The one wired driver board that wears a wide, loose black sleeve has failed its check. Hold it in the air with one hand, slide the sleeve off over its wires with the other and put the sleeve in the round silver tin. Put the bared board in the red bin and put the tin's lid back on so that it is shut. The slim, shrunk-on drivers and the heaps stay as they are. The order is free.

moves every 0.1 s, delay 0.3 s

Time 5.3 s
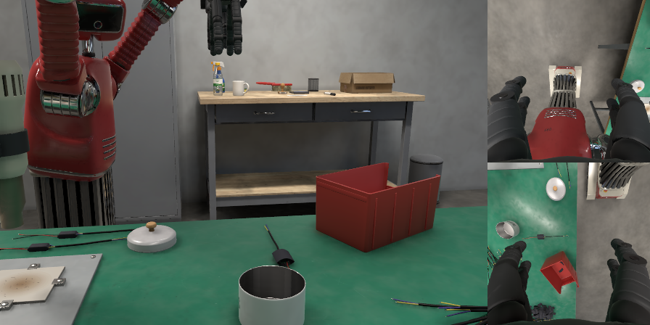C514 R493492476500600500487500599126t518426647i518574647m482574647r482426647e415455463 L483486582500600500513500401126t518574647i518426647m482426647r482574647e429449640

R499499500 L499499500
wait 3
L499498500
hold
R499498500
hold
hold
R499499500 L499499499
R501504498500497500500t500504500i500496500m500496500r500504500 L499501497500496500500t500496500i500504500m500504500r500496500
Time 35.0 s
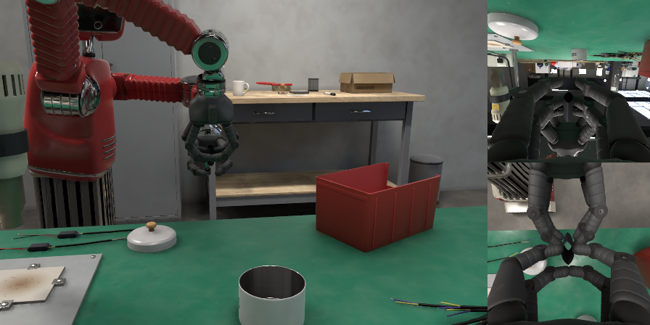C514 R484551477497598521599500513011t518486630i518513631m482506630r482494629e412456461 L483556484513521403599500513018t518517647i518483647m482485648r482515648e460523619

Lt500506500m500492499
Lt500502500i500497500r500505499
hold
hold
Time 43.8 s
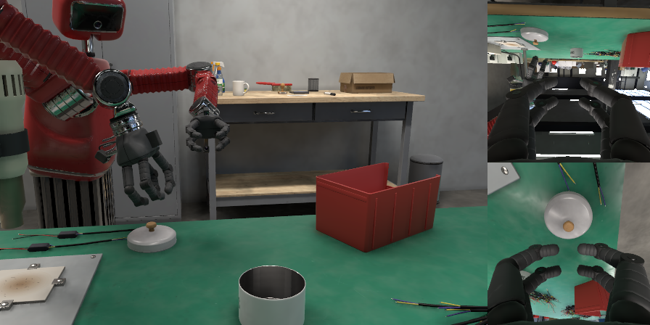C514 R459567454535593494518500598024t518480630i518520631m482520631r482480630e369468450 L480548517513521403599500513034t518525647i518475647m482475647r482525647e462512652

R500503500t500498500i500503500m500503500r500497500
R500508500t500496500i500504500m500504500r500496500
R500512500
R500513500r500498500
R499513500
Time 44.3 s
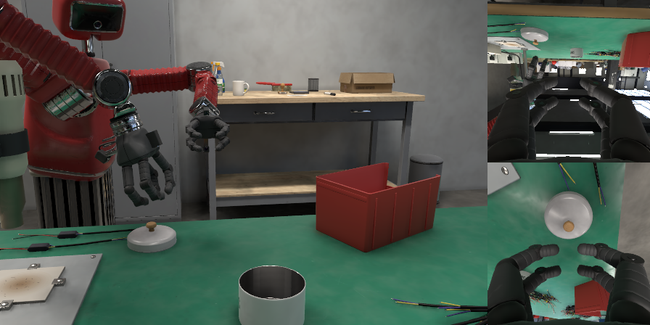C514 R459567454535593493518500598025t518479630i518520631m482521631r482480631e369468450 L480548517513521403599500513034t518525647i518475647m482475647r482525647e462512652

R499513500
R500512500
R500511500
R499511500
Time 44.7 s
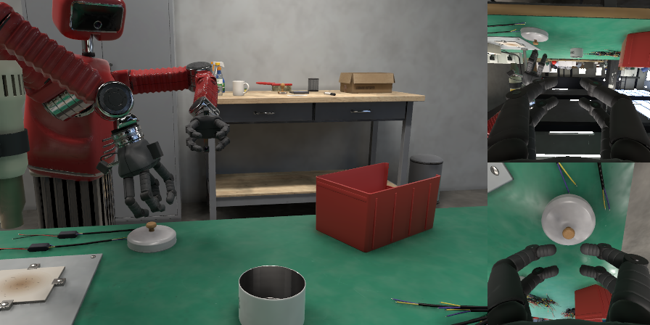C514 R459573454535593494518500598032t518476630i518524631m482524631r482476631e373469448 L480548517513521403599500513034t518525647i518475647m482475647r482525647e462512652

R499511501
R499510500
R499507499
R499504500
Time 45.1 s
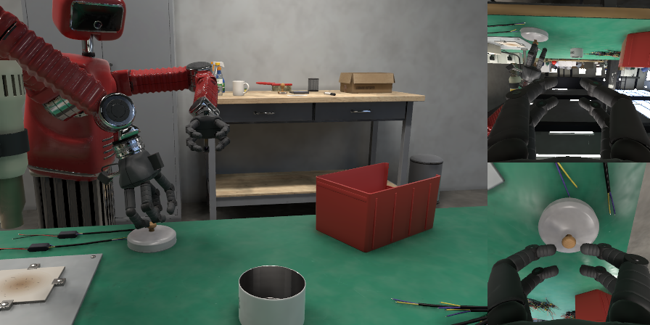C514 R459579454535593494518500598032t518476630i518524631m482524631r482476631e375472446 L480548517513521403599500513034t518525647i518475647m482475647r482525647e462512652

hold
hold
Rt500503500i500499500m500498500r500502500
Rt500506500i500495500m500495500r500505500
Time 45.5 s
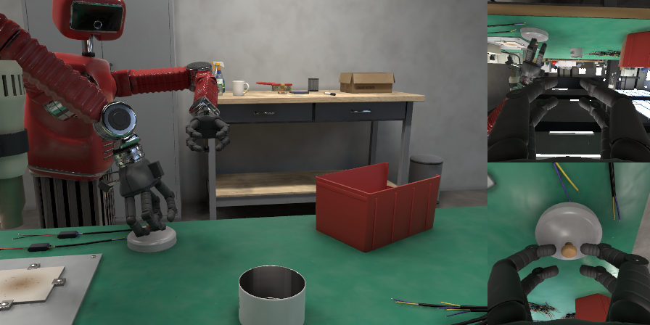C514 R459582454535593494518500598032t518476630i518524631m482524631r482476631e377474444 L480548517513521403599500513034t518525647i518475647m482475647r482525647e462512652

Rm500495500
Rm500495500r500505500
Rt500502500i500496501m500495500r500505500
Rt500502500i500496501m500495500r500505500
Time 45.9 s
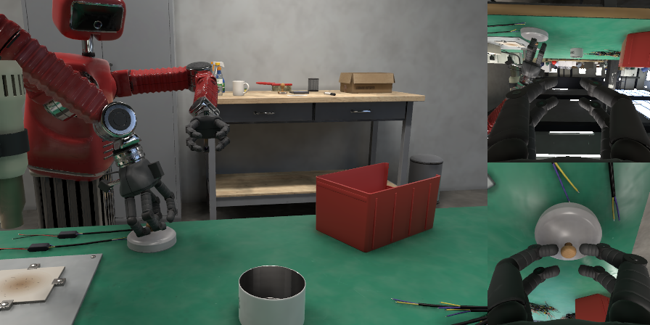C514 R459583454535593494518500598028t518479630i518522630m482522631r482478631e377474444 L480548517513521403599500513034t518525647i518475647m482475647r482525647e462512652

Rt500503500i500495500m500495500r500505500
Rt500498500i500495500m500495500r500505500
R500499499i500500499m500495500r500505500
Ri500501500m500495500r500505500
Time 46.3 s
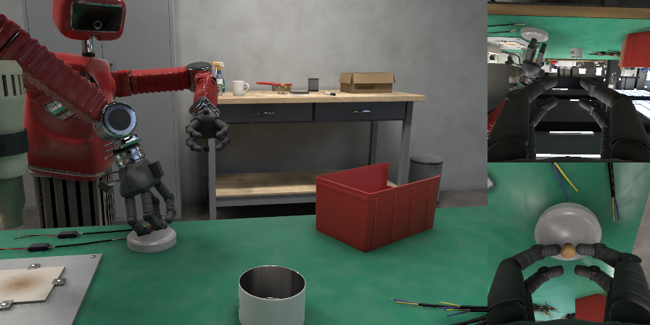C514 R459583454535593494518500598019t518482631i518517631m482515631r482485631e377474444 L480548517513521403599500513034t518525647i518475647m482475647r482525647e462512652

Rm500495500r500505500
Rm500495500r500505500
Rt500503500i500498500m500498499r500502499
Rt500506498i500493497m500495496r500505496
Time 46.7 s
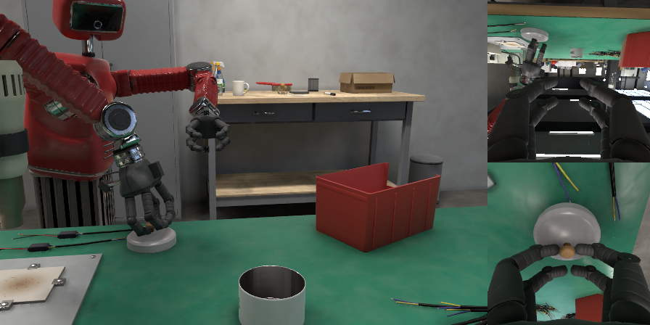C514 R459583454535593494518500598020t518481630i518516630m482509631r482491631e377474444 L480548517513521403599500513034t518525647i518475647m482475647r482525647e462512652

Rt500506498
Rt500504498i500495497m500496497r500503497
Rt500505499i500493498m500495498r500505498
hold
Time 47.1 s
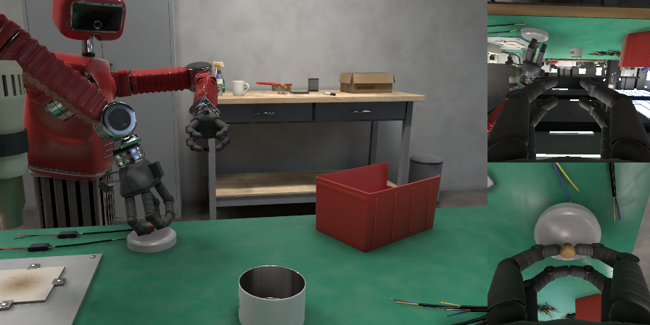C514 R459583454535593494518500598016t518483630i518515630m482506630r482494629e377474444 L480548517513521403599500513034t518525647i518475647m482475647r482525647e462512652

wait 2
R500493500
R500485500
R499475500
R499468500
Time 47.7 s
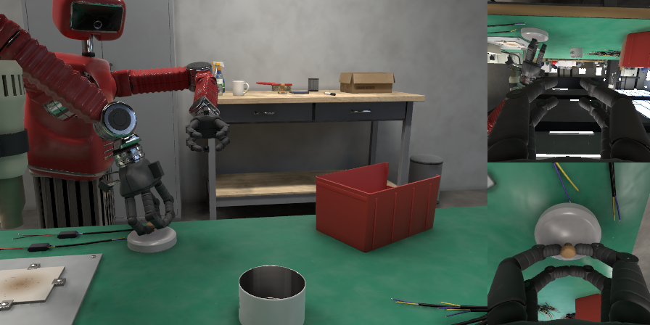C514 R459582454535593494518500598016t518484631i518515631m482506630r482494630e377474444 L480548517513521403599500513034t518525647i518475647m482475647r482525647e462512652

R503459500500502500500
R508456499500505500500
R518469499500510500500t500505497i500493496e503502498
R528485498501516500500t500504498e522510488
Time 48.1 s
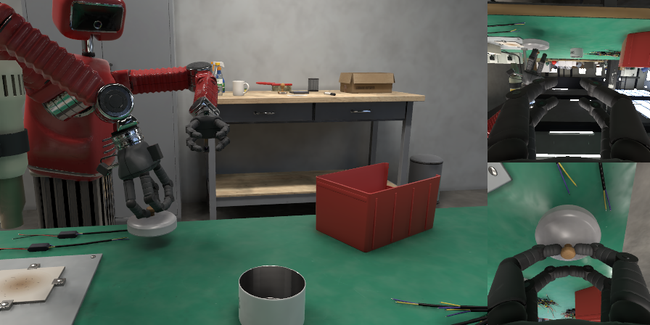C514 R459574454535593493518500598015t518484631i518515631m482506630r482494630e373469448 L480548517513521403599500513034t518525647i518475647m482475647r482525647e462512652

R535495496501519500500e536509487
R535497496500520500500i500494497e541506491
R533497497499519500500i500493496e542502496
R533498497499519499500i500494497e543500499
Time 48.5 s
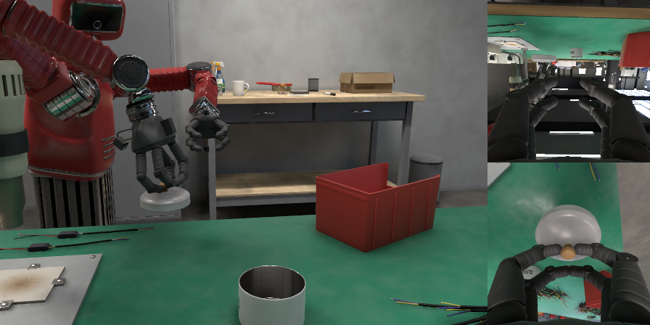C514 R468561453533594488536500593015t518484631i518515631m482506630r482494630e374468448 L480548517513521403599500513034t518525647i518475647m482475647r482525647e462512652

R534499497500519499500e542502500
R533498497500519499500
R529498495500517499500
R525498491500514499500e531499507
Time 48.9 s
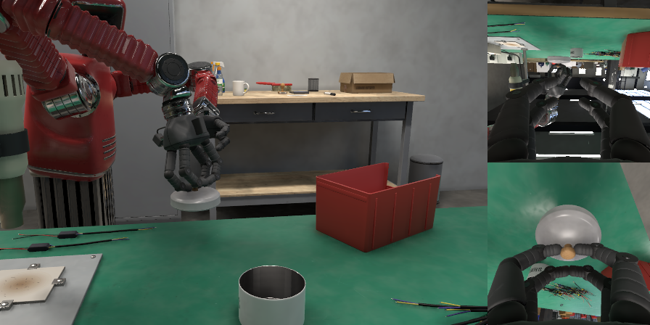C514 R481560452528594479558501581015t518484631i518515631m482506630r482494630e392470446 L480548517513521403599500513034t518525647i518475647m482475647r482525647e462512652

R522499486500513500500e533482522
R521499471500511499500i500493497e527487518
R520499457500510499500t500505497i500492496m500493496r500506496
R515501447500509499500i500493497m500495497r500505497
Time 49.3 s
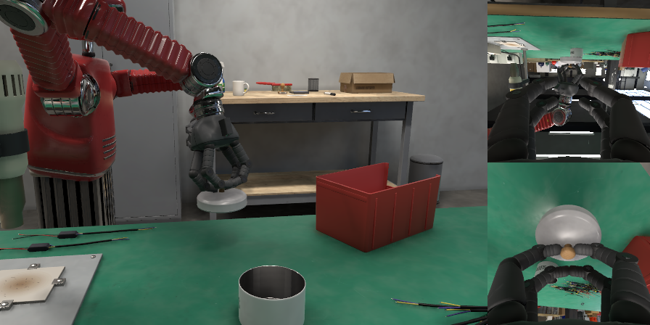C514 R495560448522594472578500563015t518484631i518515631m482506630r482494630e408471447 L480548517513521403599500513034t518525647i518475647m482475647r482525647e462512652

R512501445500508499500t500504498i500494497r500504498
R513500446500507500500i500493497r500505498
R513500446499507500500t500505497i500492496m500494496r500506496
R513501446499507499500t500506497i500491496m500492496r500508496
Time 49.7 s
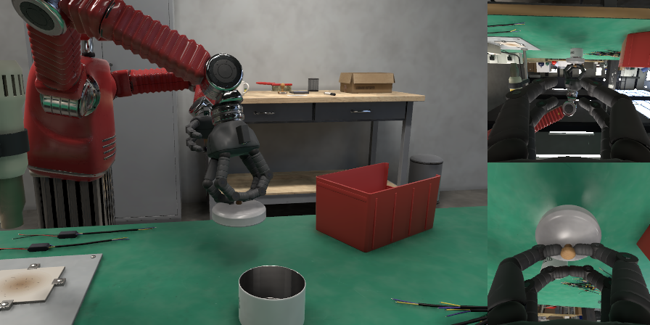C514 R503561429518594470587500550015t518484631i518515631m482506630r482494630e417471450 L480548517513521403599500513034t518525647i518475647m482475647r482525647e462512652

R512500447499508499500t500507496i500489495m500491495r500509495
R512500450500507500500t500508496i500488494m500490494r500510494
R511501454500506500500t500508495i500487493m500489493r500511493
R510502460499506499500
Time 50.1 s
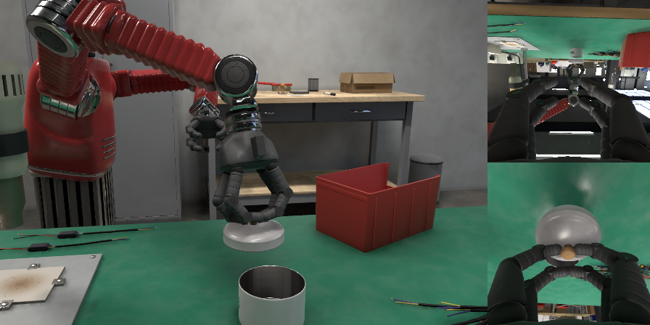C514 R508562406514594468591500540015t518484631i518515630m482506630r482494630e423480447 L480548517513521403599500513034t518525647i518475647m482475647r482525647e462512652

R508502469499505499500
R505505481t500508496i500488494
R502508491t500507497i500490495m500491495r500509495
R500505496t500504498i500493497m500494497r500506497
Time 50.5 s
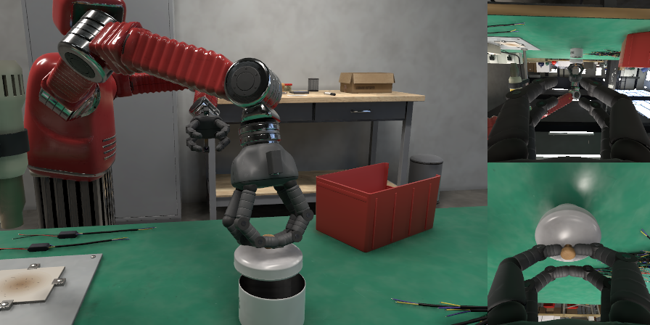C514 R513563388511594467595500531014t518485630i518514630m482506630r482494630e435492448 L480548517513521403599500513034t518525647i518475647m482475647r482525647e462512652

Ri500495498m500495498r500504498
Rt500503498
R499498500499501500500
Ri500494497m500495497
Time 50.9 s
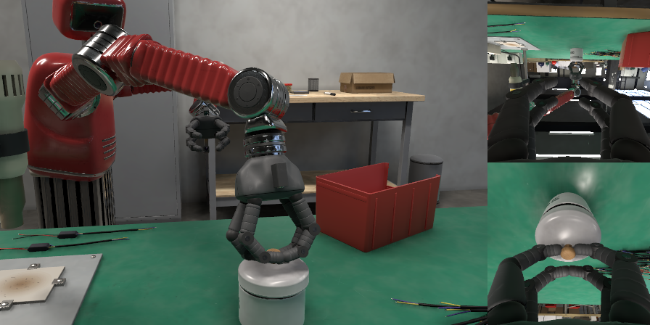C514 R514566384511594467595500531014t518484630i518514630m482506630r482494630e440498450 L480548517513521403599500513034t518525647i518475647m482475647r482525647e462512652

hold
R499499500
R498501502
R497504503
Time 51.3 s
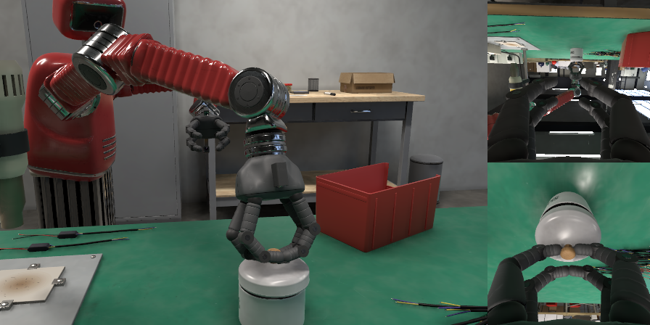C514 R514566384511593466595500530015t518484630i518515630m482506630r482494630e440497450 L480548517513521403599500513034t518525647i518475647m482475647r482525647e462512652

R497505502
R498506500
R499507500
R500507500
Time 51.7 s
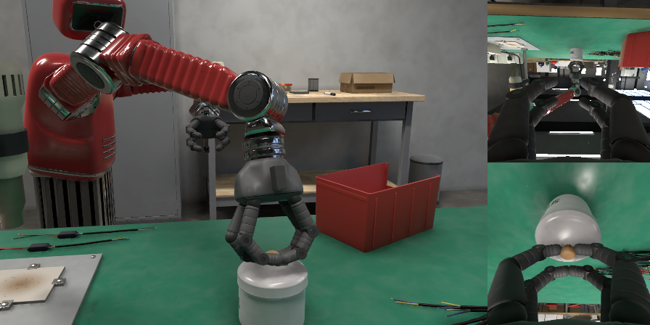C514 R513567385510593466595500530015t518484630i518514630m482506630r482494630e439497449 L480548517513521403599500513034t518525647i518475647m482475647r482525647e462512652

R500506500
R499505500
R499505500t500505498i500493497m500494496r500506496
Rt500506498i500492497m500493495r500507495
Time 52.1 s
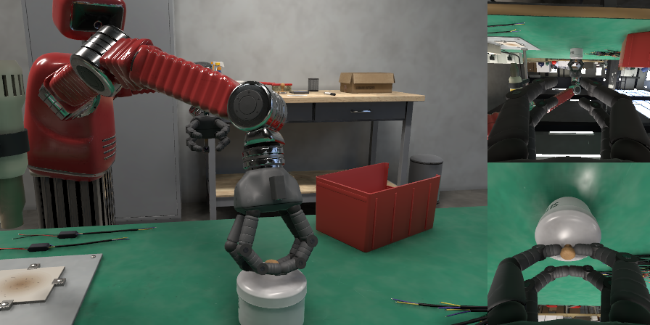C514 R513571385510593466595500530015t518484630i518514630m482506630r482494630e440498449 L480548517513521403599500513034t518525647i518475647m482475647r482525647e462512652

Ri500491497m500492495r500508495
R499503500t500507498i500490496m500491494r500509495
Rt500508497i500489495m500490493r500510494
R499504500500500500500i500488495m500489493r500511493
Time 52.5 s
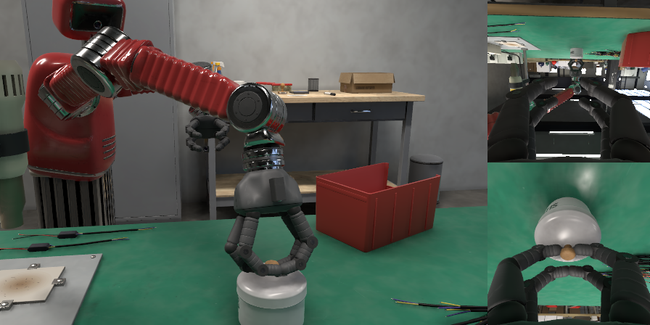C514 R513571385511593466595500530015t518484629i518514629m482506630r482494630e440499449 L480548517513521403599500513034t518525647i518475647m482475647r482525647e462512652

Rt500509497m500488493
R499503500
hold
hold
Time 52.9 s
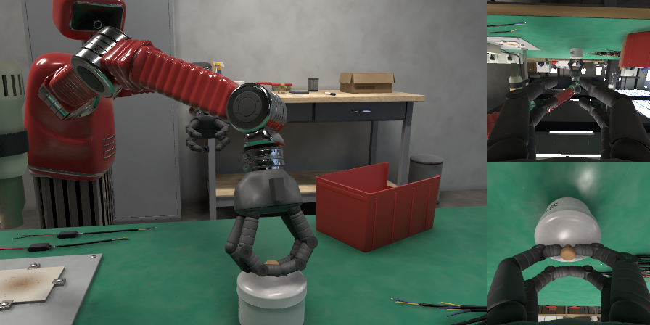C514 R513571385511593466595500530014t518484629i518514629m482506630r482494630e440499449 L480548517513521403599500513034t518525647i518475647m482475647r482525647e462512652

R499500500t500506498i500491497m500492496r500508496
R499501500t500502499i500497499m500497499r500503499
Rt500499500i500500499m500500499r500499500
Ri500501500m500500499
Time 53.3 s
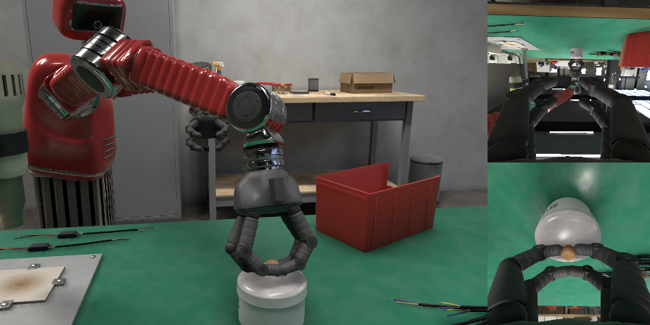C514 R513571385511593466595500530014t518485629i518515630m482505630r482494629e440499449 L480548517513521403599500513034t518525647i518475647m482475647r482525647e462512652

R499500500t500499500m500501499
R499499500t500498501i500501501r500499500
R499495500t500496501i500504501m500503500r500497500
R499488500t500492501i500509501m500509500r500491500
